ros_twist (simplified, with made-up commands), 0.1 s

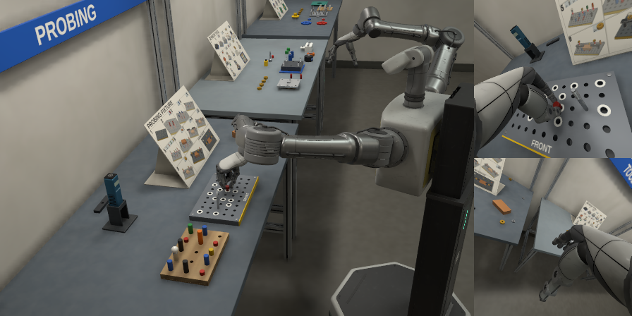R 509 -443 297, 0 0 -100, 100 0 0, 104, tips 9 -10 133, 25 112 135, 7 113 135, -11 113 131. L 592 364 45, 8 2 -100, -61 -79 -7, 4, tips 16 -36 134, 18 -63 136, 7 -49 67, -11 -46 61. Base. Camera -357 1549 1000, 53 -70 -48, -81 -58 -5

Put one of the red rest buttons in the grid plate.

right_twist: {linear: {x: 0.000, y: 0.000, z: 0.000}, angular: {x: 0.00, y: 0.00, z: 0.00}}
right_gripper: {position: 0.104}
right_thumb: {thumb_x: 0.000, thumb_y: 0.000, thumb_z: 0.000}
right_index: {index_x: 0.000, index_y: 0.000, index_z: 0.000}
right_middle: {middle_x: 0.000, middle_y: 0.000, middle_z: 0.000}
right_ring: {ring_x: 0.000, ring_y: 0.000, ring_z: 0.000}
left_twist: {linear: {x: 0.008, y: -0.005, z: -0.020}, angular: {x: 0.00, y: 0.00, z: 0.00}}
left_gripper: {position: 0.000}
left_thumb: {thumb_x: -0.010, thumb_y: 0.050, thumb_z: 0.010}
left_index: {index_x: -0.010, index_y: -0.049, index_z: 0.010}
left_middle: {middle_x: 0.000, middle_y: 0.000, middle_z: 0.000}
left_ring: {ring_x: 0.000, ring_y: 0.000, ring_z: 0.000}
cmd_vel: {linear: {x: 0.000, y: 0.000}, angular: {z: 0.00}}
